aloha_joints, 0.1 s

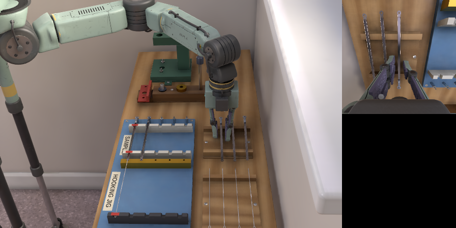R joints -23 91 88 84 -91 -92 35, 774 -192 20, 0 0 -100, -99 11 0, 20. Torso joints 589. Camera 645 -1151 785, 0 81 -59, 100 -4 -6
[-0.401, 1.592, 1.543, 1.474, -1.591, -1.600, 0.611, 0.17, 0.589]

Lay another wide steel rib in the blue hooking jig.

[-0.401, 1.588, 1.545, 1.474, -1.587, -1.597, 0.611, 0.17, 0.589]
